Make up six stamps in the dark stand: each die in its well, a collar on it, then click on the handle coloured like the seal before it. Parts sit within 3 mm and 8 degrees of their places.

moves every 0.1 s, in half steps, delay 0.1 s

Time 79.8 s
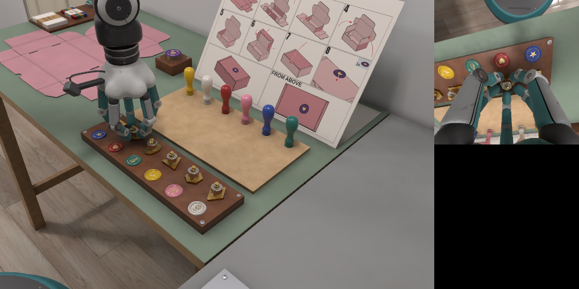C537 R460623421500600500536500593029t500478647i521493647m513518647r486519647l479493647e416470405

R500482500
R501464504
R504452518
R511466550
R518488580
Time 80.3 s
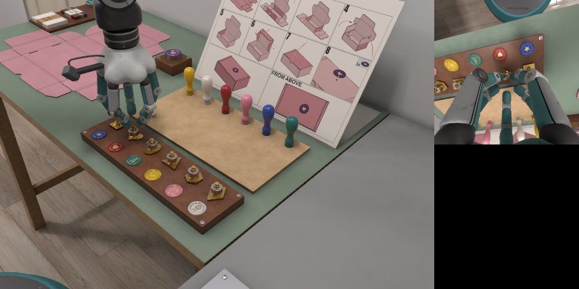C537 R461616424501600500536500593029t500477647i521493647m513518647r487518647l479493647e412466404

R519510588
R518518580
R511516556
R506508534
R502502513
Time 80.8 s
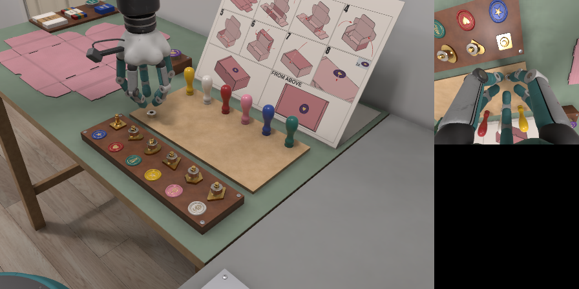C537 R466618444500600499536500593029t500477647i521493647m513518647r487518647l479493647e414472414

R501500504
hold
hold
R501520498
R499540497
R499546497
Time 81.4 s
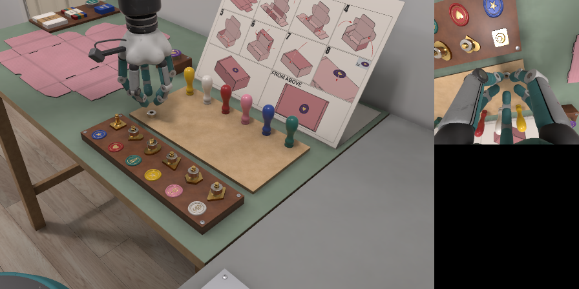C537 R466620445500600500536500593029t500477647i521493647m513518647r487518647l479493647e416474416

R501534498t500502500i498501500m499498500r501498500l502500500
R499520497t500506500i495502500m497496500r503496500l505501500
R499508497i495502500m497496500r503496500
Rt500506500i494502500m497496500r503496500l505502500
Rt500506500i494502500m497495500r503495500l505502500
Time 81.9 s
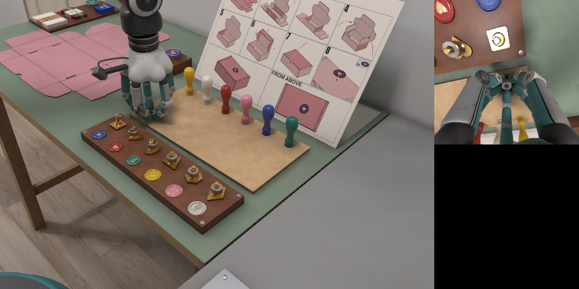C537 R466629445500600500536500593021t500482647i518494647m511515647r489515647l482494647e420479418

Rt500506500i494502500m497495500r503495500l505502500
Rt500502498i496501497m498497498r502497498l503501498
Rt500505496i491503494m495494495r505493495l507502495
Rt500506495i491503494m494493494r506493494l508503494
R499498497m495494495r505493495
